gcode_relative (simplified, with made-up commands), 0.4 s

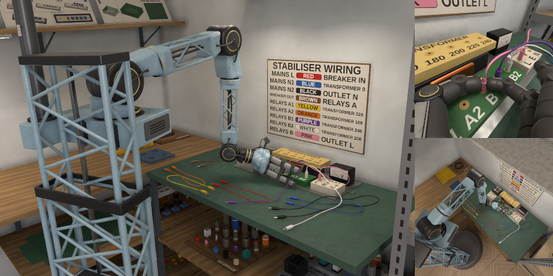R 658 -394 890, 36 -88 -30, -92 -38 3, 4, tips 0 -15 157, 30 97 175, 0 13 159, -30 104 173. Camera -857 -792 1505, 85 45 -29, 45 -89 -5

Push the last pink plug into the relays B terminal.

G91 G1 X-0.3 Y-0.1 Z3.8 A0.0 B0.0 C0.0 S0.0
M100 (index) 0.0 -0.9 0.6
